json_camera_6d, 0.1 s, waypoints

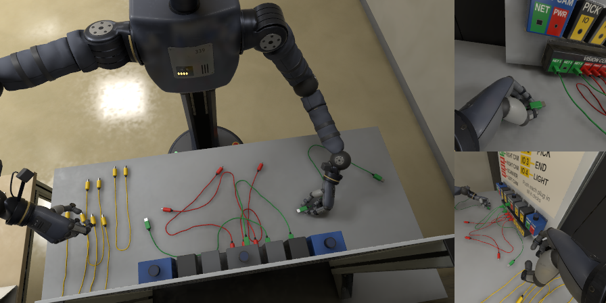R -395 182 807, 31 5 95, 73 63 -27, 14, tips 17 26 106, 18 68 107, 6 43 74, -10 40 66, -22 40 59. L 302 217 1103, -70 50 52, -33 -86 39, 4, tips 16 -32 124, 16 -57 125, 7 -44 71, -10 -40 62, -21 -40 56. Base. Camera 1108, 1 -41 -91
{"right": {"position": [-0.395, 0.182, 0.807], "rotation": [0.607, -0.779, -0.159, 0.731, 0.625, -0.275], "gripper": 0.014, "thumb": [0.017, 0.026, 0.106], "index": [0.018, 0.068, 0.107], "middle": [0.006, 0.043, 0.074], "ring": [-0.010, 0.040, 0.066], "little": [-0.022, 0.040, 0.059]}, "left": {"position": [0.302, 0.217, 1.103], "rotation": [-0.640, -0.099, -0.762, -0.327, -0.862, 0.387], "gripper": 0.004, "thumb": [0.016, -0.032, 0.124], "index": [0.016, -0.057, 0.125], "middle": [0.007, -0.044, 0.071], "ring": [-0.010, -0.040, 0.062], "little": [-0.021, -0.040, 0.056]}, "base": [0.000, 0.000, 0.000]}

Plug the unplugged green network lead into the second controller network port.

{"right": {"position": [-0.395, 0.182, 0.807], "rotation": [0.613, -0.774, -0.160, 0.726, 0.631, -0.274], "gripper": 0.016, "thumb": [0.017, 0.026, 0.106], "index": [0.017, 0.068, 0.107], "middle": [0.006, 0.043, 0.074], "ring": [-0.010, 0.040, 0.066], "little": [-0.021, 0.040, 0.059]}, "left": {"position": [0.302, 0.210, 1.085], "rotation": [-0.641, -0.099, -0.761, -0.326, -0.862, 0.387], "gripper": 0.001, "thumb": [0.016, -0.040, 0.122], "index": [0.017, -0.050, 0.123], "middle": [0.007, -0.044, 0.067], "ring": [-0.010, -0.040, 0.059], "little": [-0.020, -0.039, 0.055]}, "base": [0.000, 0.000, 0.000]}
